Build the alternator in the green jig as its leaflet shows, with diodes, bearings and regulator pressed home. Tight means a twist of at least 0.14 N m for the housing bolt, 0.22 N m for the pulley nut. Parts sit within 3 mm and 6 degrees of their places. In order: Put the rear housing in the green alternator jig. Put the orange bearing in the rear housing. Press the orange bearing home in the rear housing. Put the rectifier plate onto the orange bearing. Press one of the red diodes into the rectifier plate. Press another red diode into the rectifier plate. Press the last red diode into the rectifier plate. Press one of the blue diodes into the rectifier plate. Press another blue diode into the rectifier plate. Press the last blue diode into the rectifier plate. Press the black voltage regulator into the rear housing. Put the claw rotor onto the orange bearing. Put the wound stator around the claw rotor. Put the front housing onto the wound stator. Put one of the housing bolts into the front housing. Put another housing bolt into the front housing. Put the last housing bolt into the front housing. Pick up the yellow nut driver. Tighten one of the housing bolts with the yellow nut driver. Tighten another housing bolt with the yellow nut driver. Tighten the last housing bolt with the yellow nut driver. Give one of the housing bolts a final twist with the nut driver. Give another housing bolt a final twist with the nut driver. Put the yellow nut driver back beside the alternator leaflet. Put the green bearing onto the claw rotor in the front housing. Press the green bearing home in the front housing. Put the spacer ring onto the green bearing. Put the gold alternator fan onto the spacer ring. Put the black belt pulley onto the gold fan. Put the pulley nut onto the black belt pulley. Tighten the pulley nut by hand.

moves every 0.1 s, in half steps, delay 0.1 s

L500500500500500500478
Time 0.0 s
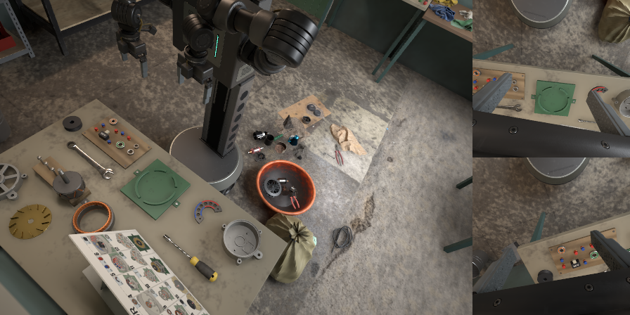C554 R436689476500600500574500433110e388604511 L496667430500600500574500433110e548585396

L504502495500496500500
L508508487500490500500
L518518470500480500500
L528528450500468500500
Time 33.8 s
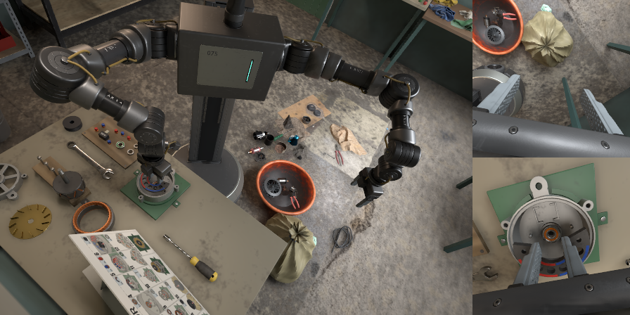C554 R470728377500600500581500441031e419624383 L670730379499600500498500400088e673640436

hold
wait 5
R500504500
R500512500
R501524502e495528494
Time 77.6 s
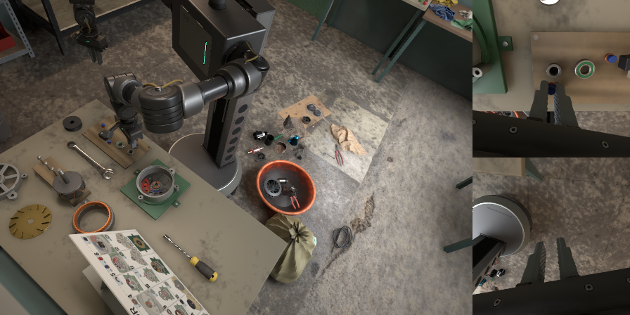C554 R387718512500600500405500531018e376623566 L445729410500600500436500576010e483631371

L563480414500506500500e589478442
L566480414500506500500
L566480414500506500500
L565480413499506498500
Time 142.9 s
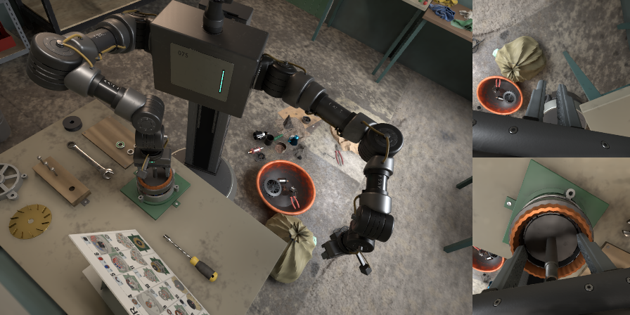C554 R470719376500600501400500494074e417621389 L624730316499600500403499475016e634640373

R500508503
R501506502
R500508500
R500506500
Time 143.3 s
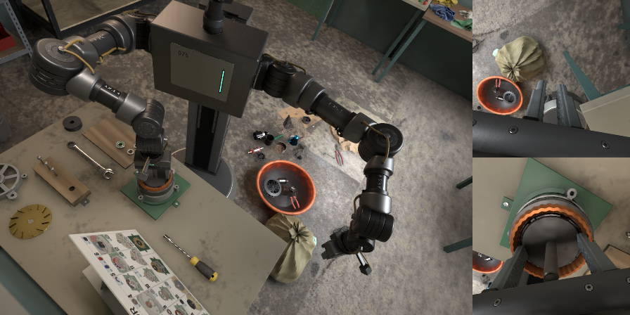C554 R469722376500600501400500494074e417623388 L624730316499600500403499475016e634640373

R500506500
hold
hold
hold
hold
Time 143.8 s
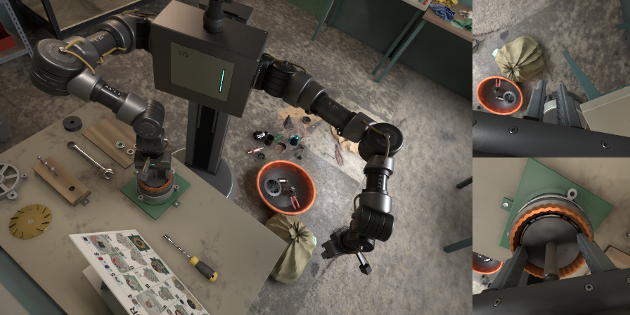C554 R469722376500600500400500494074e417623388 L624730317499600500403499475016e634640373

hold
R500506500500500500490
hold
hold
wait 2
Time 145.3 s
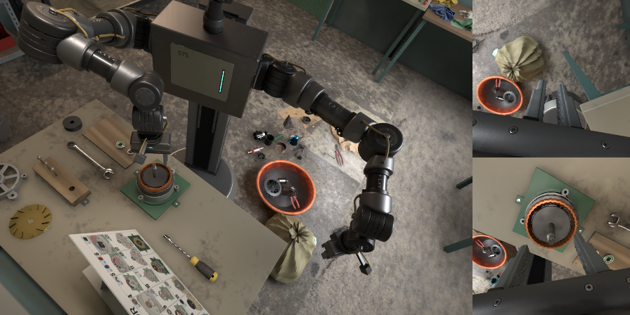C554 R469694376500600500400500494064e415604397 L624730317499600500403499475016e634640373

R462476498500510500500
R433500497500518500500e448498523
R409514495500524500500
R395522495500528500500
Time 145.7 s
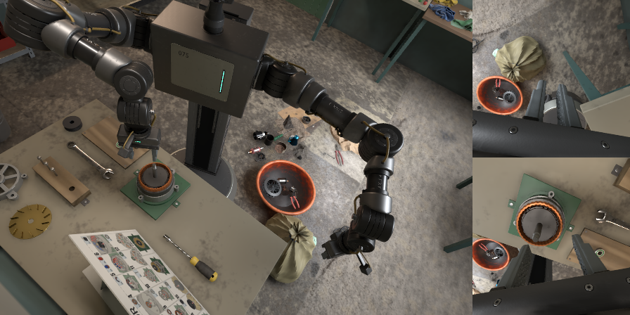C554 R454694375500600500400500508060e404603402 L624730316499600500403499475016e634640373

R390526496500528500500
R390526496500528500500
R391526493500530500500
R389526494500530503500e434522541
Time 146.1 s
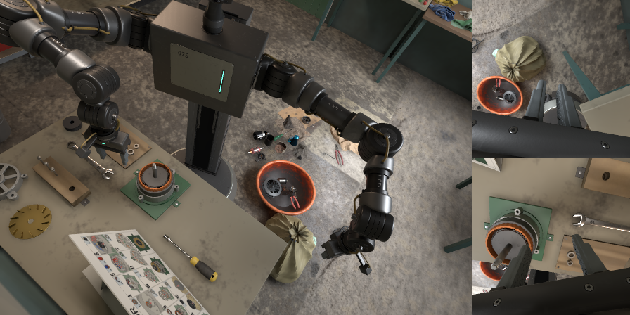C554 R434699375501600501403501526060e387609409 L624730316499600500403499475016e634640373

R389526494500530503500e439518542
R389524494498530501500e443520544
R391524493500530500500
R389526494500530500500
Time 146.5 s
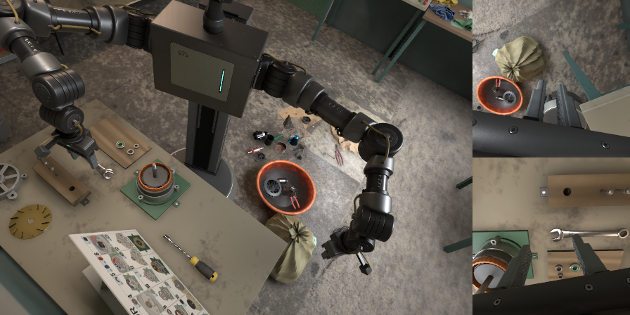C554 R408705373500600501413500549060e375613418 L624730317499600500403499475016e634640373

R389526494500528500500
R389524494498528501500
R389524494500530503500
R391524493500530503500e476520525
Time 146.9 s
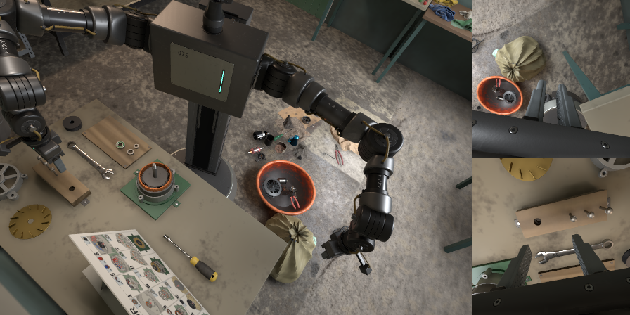C554 R388709372500600500423500564060e367620426 L624730317499600500403499475016e634640373

R392526495500530500500e481520519
R389524494498530501500e483522515
R389524494498530501500e488524507
R391524493498530501500
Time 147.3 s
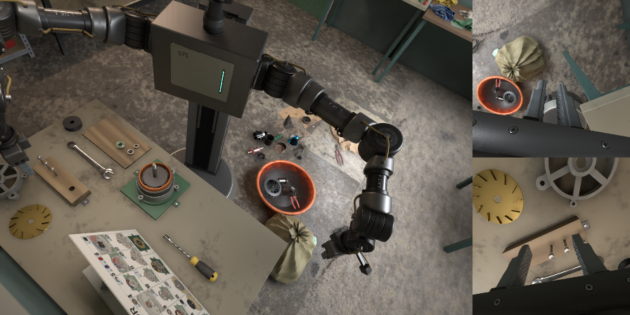C554 R366714371501600500438500579060e363624429 L624730316499600500403499475016e634640373

R391526493498530501500
R398524493498526501500
R410520492500524503500
R435514493501518502500e509532476
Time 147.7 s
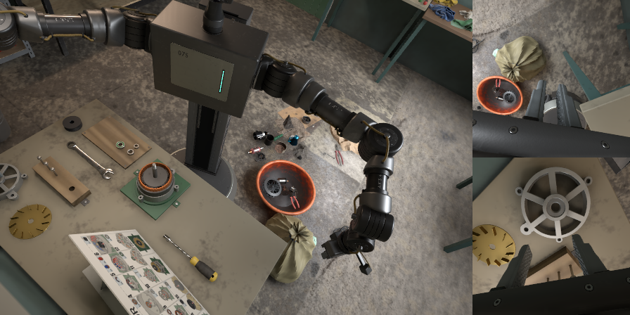C554 R342720370500600500457500590060e364630426 L624730316499600500403499475016e634640373

R458510496500512500500
R479504498
hold
hold
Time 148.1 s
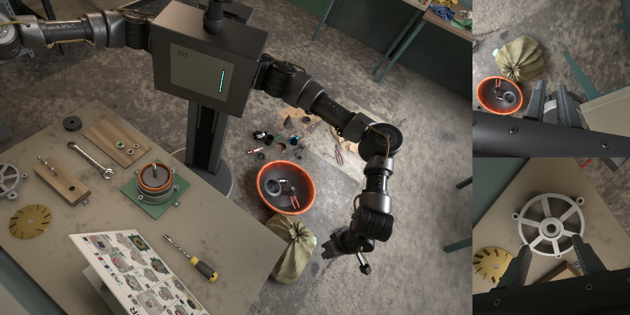C554 R338721369501600500460500591060e365634423 L624730316499600500403499475016e634640373

hold
hold
R500510500
R500520500
R500538500
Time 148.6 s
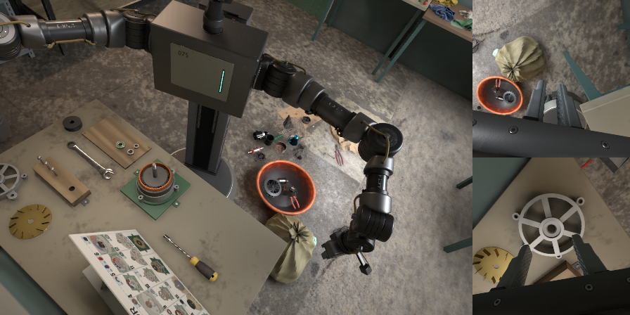C554 R339723369500600500459500591060e365635423 L624730317499600500403499475016e634640373

R500550500500502503500
R500554500
R500548500e498536497
R500536500e500534497
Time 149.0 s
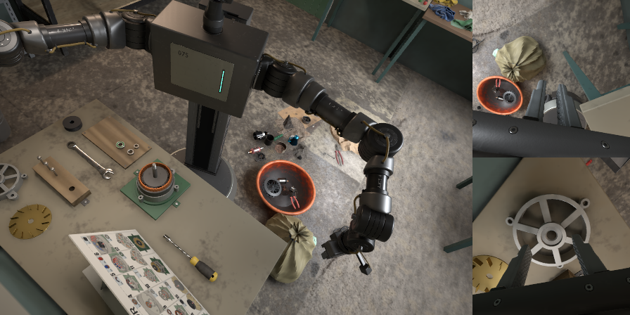C554 R339733369499600500460500592060e365642422 L624730316499600500403499475016e634640373

R501530502e502522499
R500522500e500512497
R500514500e502512499
R500506500
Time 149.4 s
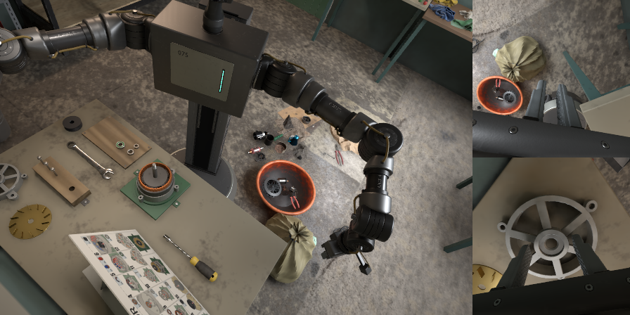C554 R339737369499600500460500592060e365645421 L624730317499600500403499475016e634640373

hold
hold
R500500500500500500460
R500500500500500500460
R500500500500500500460
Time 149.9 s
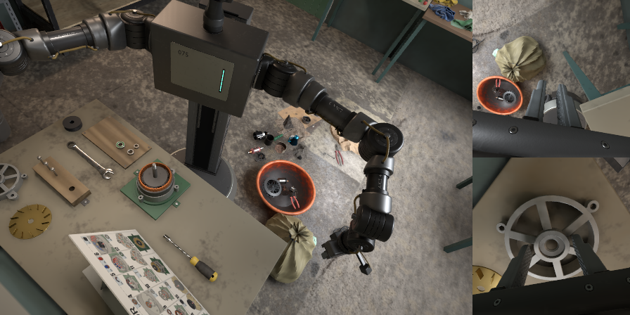C554 R339738369499600500460500592060e365646421 L624730316499600500403499475016e634640373

R500500500500500500460
R500500500500500500490
R500500500500500500490
R500500500500500500490
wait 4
R500490500
R500474500
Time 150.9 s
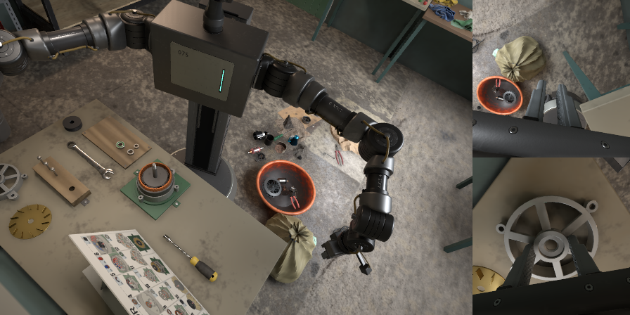C554 R339738369499600500460500592049e365646421 L624730316499600500403499475016e634640373

R500448500
R501426502
R501410502
R506410501500498500500
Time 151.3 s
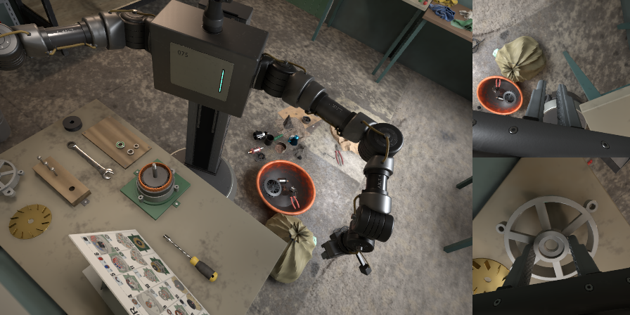C554 R338727369499600500460500592049e364638423 L624730316499600500403499475016e634640373

R518428501502494499500
R534448502502488499500
R558464502500480500500
R580472504499474498500e490472527
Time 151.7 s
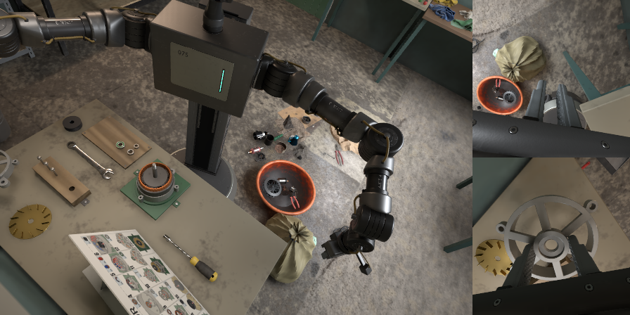C554 R343714369499600500455499589049e363630426 L624730316499600500403499475016e634640373

R598474505499468498500e497464522
R606474506500464500500e503458515
R612474507500462500500e508462504
R612474507500462497500e510470497
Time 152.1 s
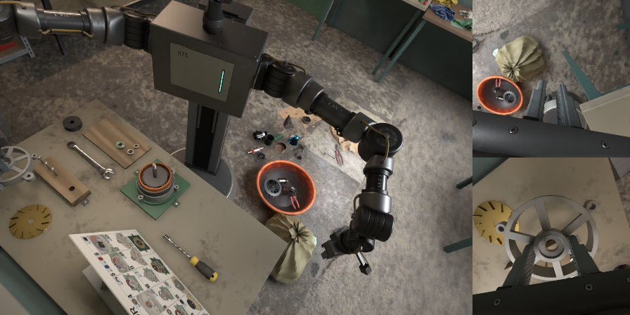C554 R363709370499600500435499576049e363623430 L624730316499600500403499475016e634640373

R610474508500462497500e515476489
R611474506502462499500e521472482
R611476506500462500500e532460476
R612474504500462500500e537456473
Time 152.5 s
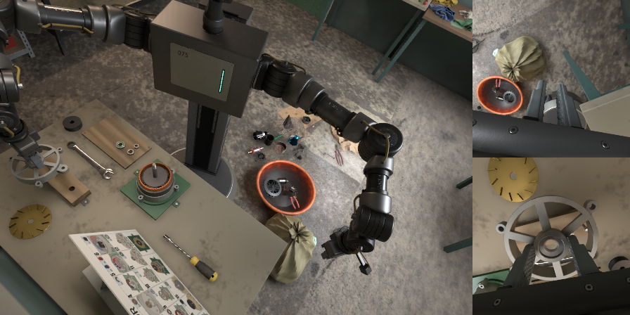C554 R386704372499600500417500556049e368616427 L624730316500600500403500475016e634640373

R612474507502462499500e539464469
R612472507502462499500e541470465
R611474506500462497500e546472464
R611474506499462498500e552470462
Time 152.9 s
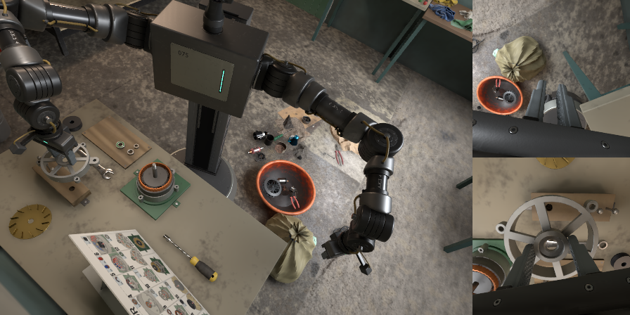C554 R412698373499600499404500528049e376609420 L624730316499600500403499475016e634640373

R611474506500462500500e556472459
R611474506500462500500e559474459
R611476506502464499500e565474460
R609476507502464499500e572472462
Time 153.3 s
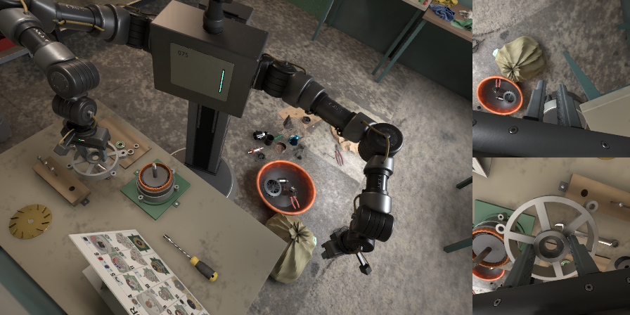C554 R431694374499600499400499504049e389604411 L624730316499600500403499475016e634640373

R609474507500462500500e576472464
R609472507499462498500e578474468
R606474506500464500500e579474472
R598478505500466500500e577480476
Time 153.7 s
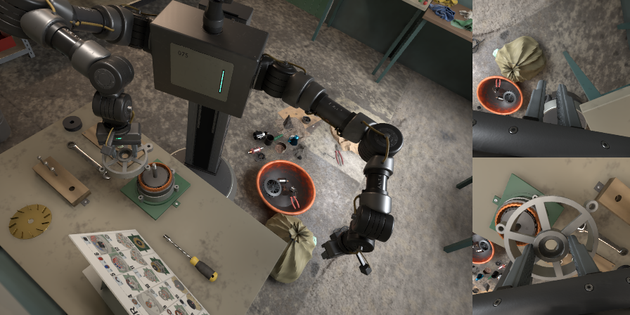C554 R454689376500600499403499478049e405598404 L624730316499600500403499475016e634640373

R578488505500472500500e563488481
R557498503502480499500e545496484
R530516503500490497500e525510484
R511532502499496498500e510520483
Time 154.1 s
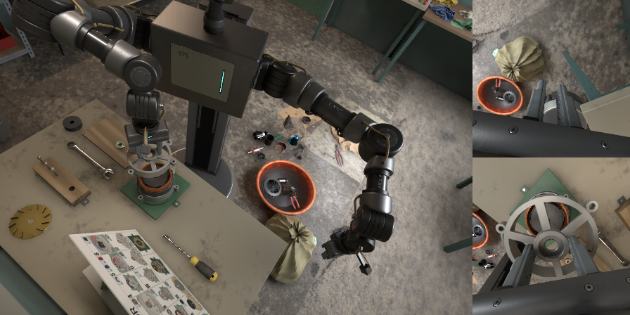C554 R469688376499600500408499460049e416598400 L625730316499600500403499475016e634640373

R501540502e504526482
R500538500e503526483
R500530500e499520488
R500522503e501514492
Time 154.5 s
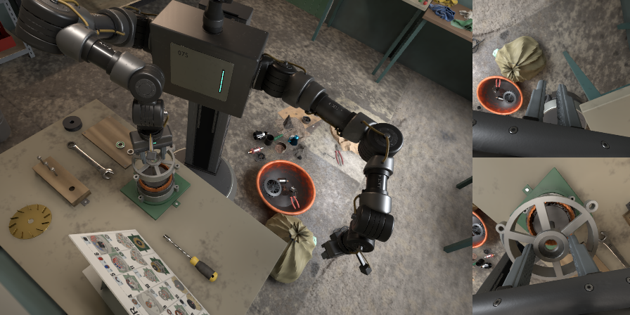C554 R470696376500600499409499460049e416603397 L624730316499600500403499475016e634640373

R500512503
R498506501
hold
R500498500
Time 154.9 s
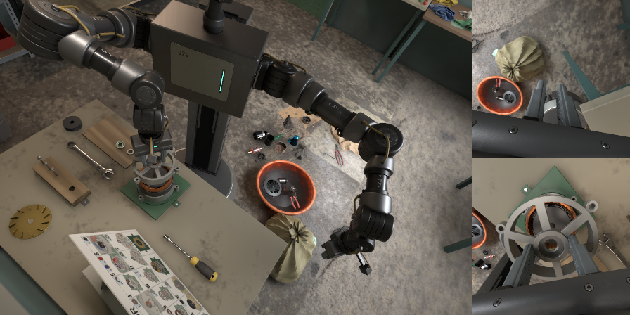C554 R470699376500600499409499460049e416604396 L624730316499600500403499475016e634640373

hold
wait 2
R498500501
R498502504
R498504504
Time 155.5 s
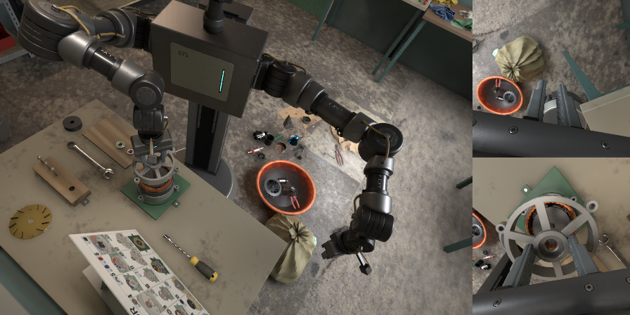C554 R470699376500600499408499460049e416604396 L624730316499600500403499475016e634640373

R498508501500502500500
R498514501
R501522502
R501530502
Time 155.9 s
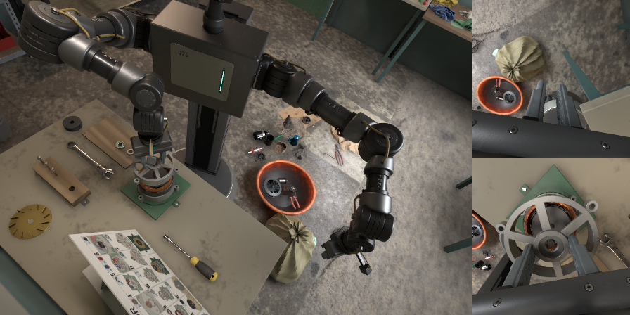C554 R469702377500600499408499461049e416607395 L624730316499600500403499475016e634640373

R500536500
R498538501
R498538501
R498532501
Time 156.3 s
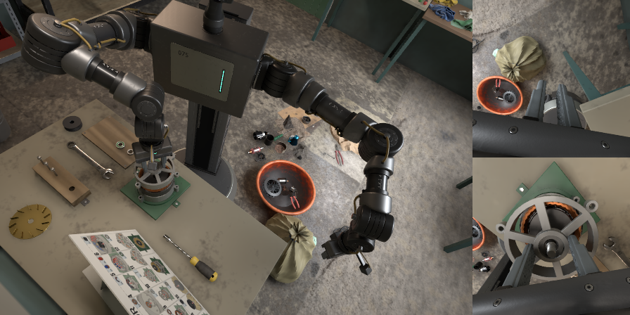C554 R469710377500600499408499460049e417613392 L624730316499600500403499475016e634640373

R501524502
R501516502
R501512502
R500510500
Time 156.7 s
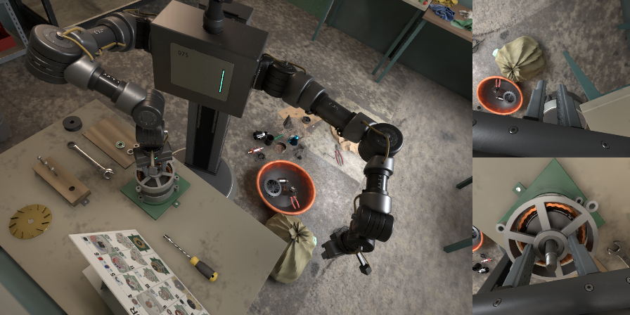C554 R469715377500600499408499460049e417616390 L624730316499600500403499475016e634640373

R500510500
R498508501
R498504501
hold
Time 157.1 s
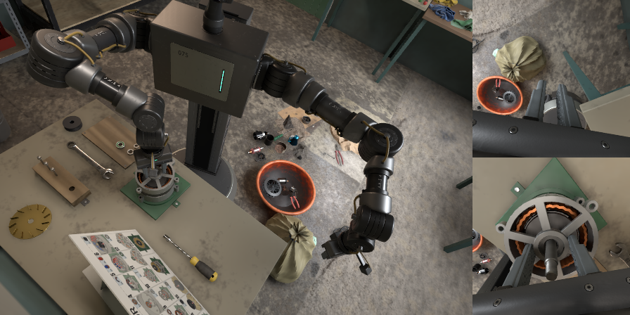C554 R469717377500600499408500460049e417618390 L624730316499600500403499475016e634640373

hold
R501502502500500500511
hold
hold
hold
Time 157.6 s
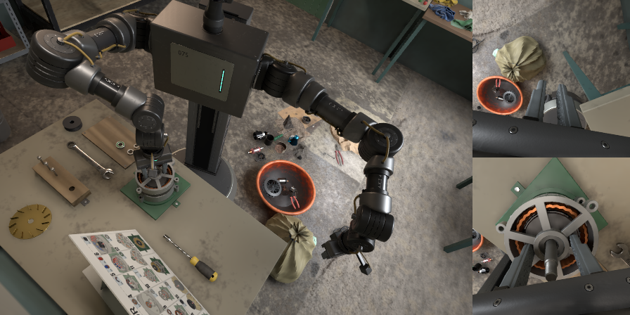C554 R470717377500600499408500461060e417618389 L624730317499600500403499475016e634640373

R498496501
R498486501
R500464500
R500440500e500450520
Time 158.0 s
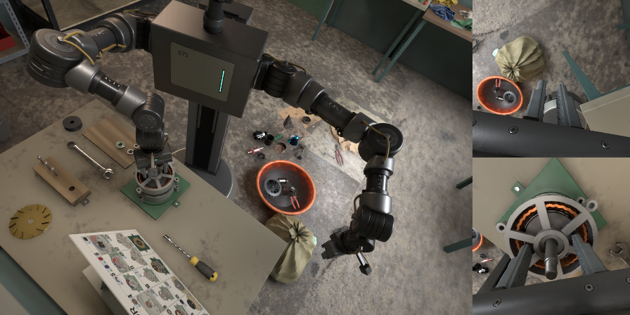C554 R469714377500600499408500460060e417616390 L624730316499600500403499475016e634640373

R500420500
R500412500
R493424500501500502460
R480444503
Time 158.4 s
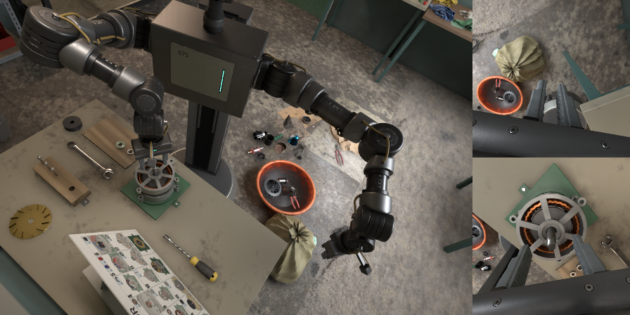C554 R469698377500600499408499460060e416604396 L624730317499600500403499475016e634640373

R459472505
R436498507
R415516510502502499500
R399524512e416516534
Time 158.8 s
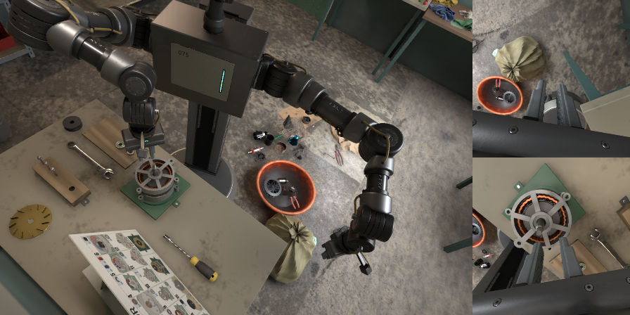C554 R460695378499600499408499461020e405603401 L625730316499600500403499475016e634640373

R393526514500502500500e414518541
R393524514e417518546
R393524514500502500500e419522549
R393524514e422522552
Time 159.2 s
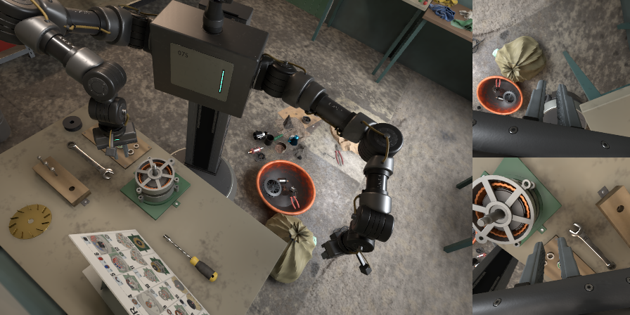C554 R438700381500600500408500462020e387607411 L624730316499600500403499475016e634640373

R391526513
R391526513501502502500
R393524514
R393524514
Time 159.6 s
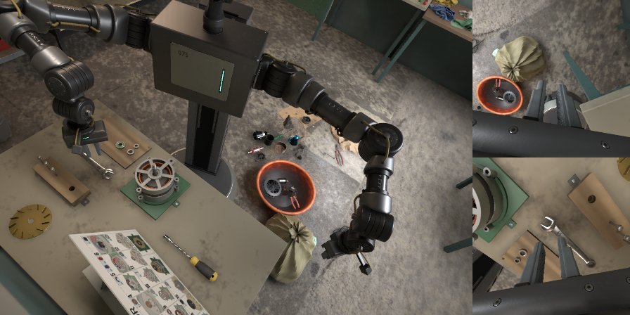C554 R413706384500600500407500463020e372613423 L624730316499600500403499475016e634640373

R393524514498502501500e449524559
R392526512e457524556
R392524512500502500500e462524553
R392524512
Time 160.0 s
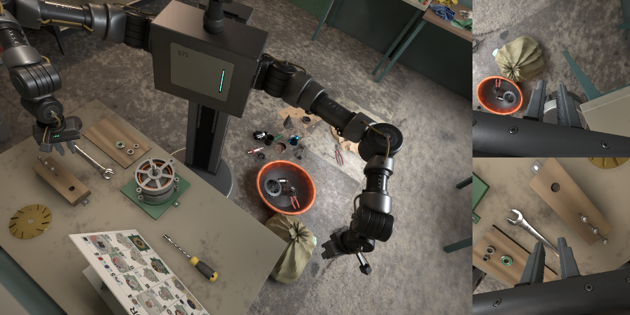C554 R393711386500600500407500464020e362618435 L624730317499600500403499475016e634640373

R399522512500502500500
R412522512
R433516510500502503500
R455510506
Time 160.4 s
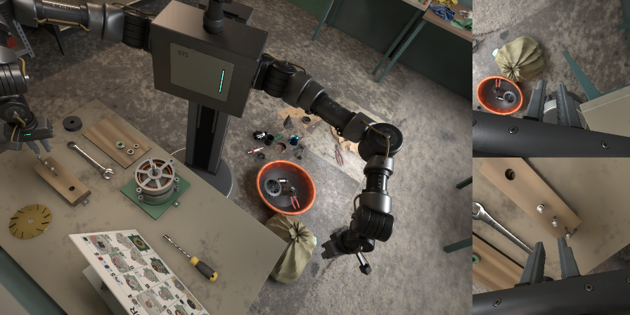C554 R372716389500600500406501465020e357623443 L624730317499600500403499475016e634640373

R474504502
hold
hold
hold
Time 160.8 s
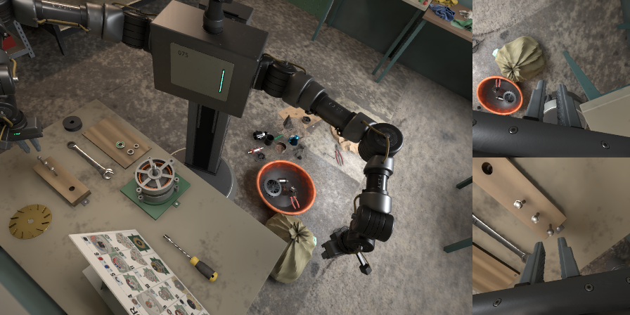C554 R369716389500600500406500465020e356623444 L624730316499600500403499475016e634640373

R500508500500498500500
R500518500500496500500
R500530500500492500500
R502536499500490500500e493530498
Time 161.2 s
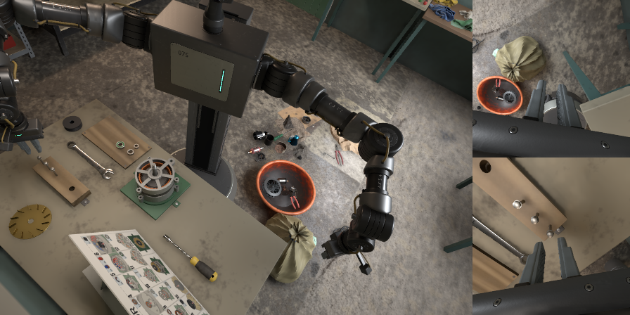C554 R369721389500600500408500461020e356625443 L624730316499600500403499475016e634640373

R501534502e493534498
R501528502e494526499
R500522500e496516501
R500516500
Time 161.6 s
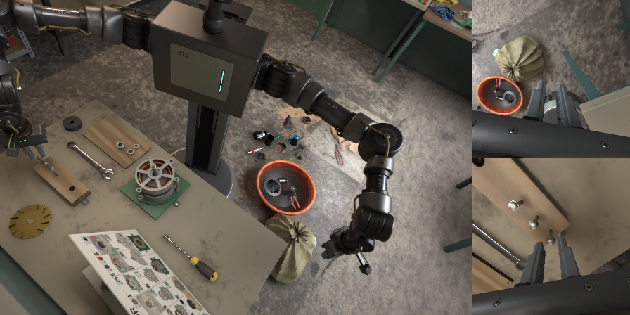C554 R369726389500600500408500460020e355631442 L624730316499600500403499475016e634640373

R500508500
hold
hold
R500500500500498500480
hold
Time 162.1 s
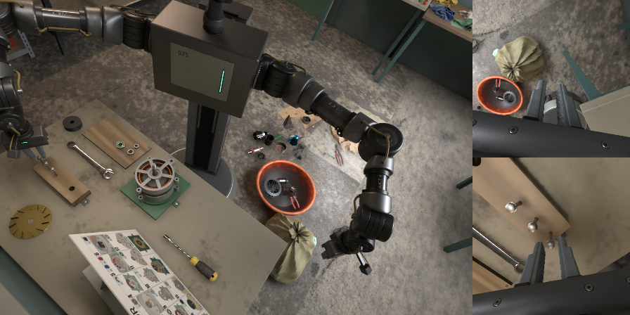C554 R369727389500600500409500459020e355631442 L624730317499600500403499475016e634640373

hold
hold
hold
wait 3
R501488502
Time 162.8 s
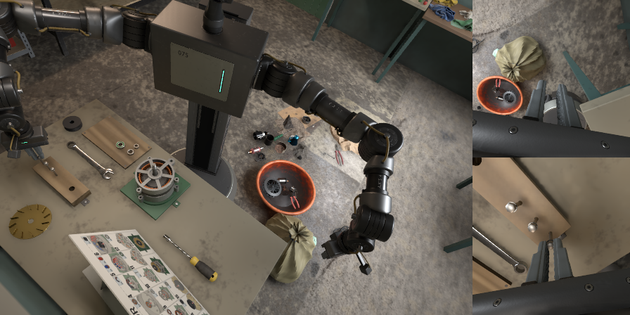C554 R369727389500600500409500459009e355631442 L624730316499600500403499475016e634640373

R501474502
R500454500
R500438500
R511438502
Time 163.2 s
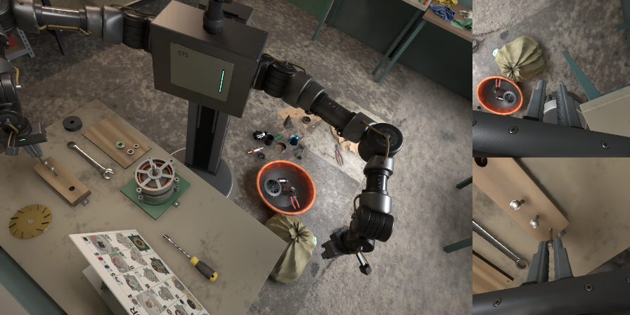C554 R369720389500600500409500459009e355627444 L624730316499600500403499475016e634640373

R524448502
R547464503
R570476504
R591482505e515476477
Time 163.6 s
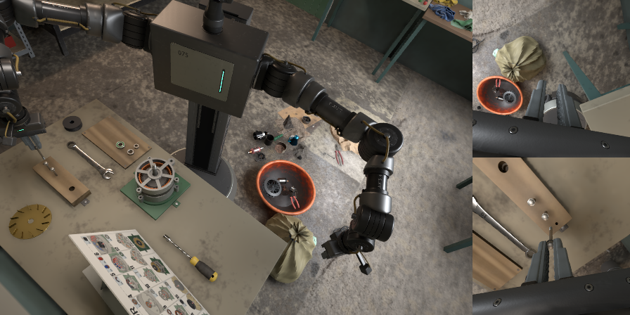C554 R378710389499600500409499459009e357623443 L624730317499600500403499475016e634640373

R604482506
R609480507
R610480508
R609482507
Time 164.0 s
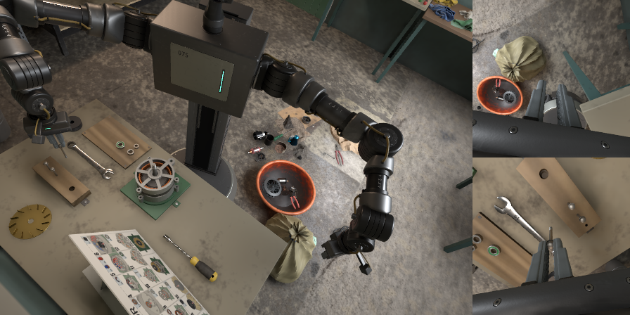C554 R397707390499600500409499459009e362618434 L624730317499600500403499475016e634640373

R609482507e546472441
R612482507e555468437
R612480507e563466437
R612480507e570468436
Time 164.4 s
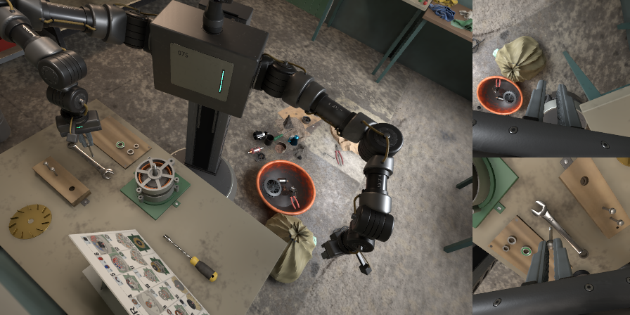C554 R423702392499600500409499459009e374612421 L624730316499600500403499475016e634640373

R609480507e577468439
R608482508e581470441
R608482508e586472445
R602482507
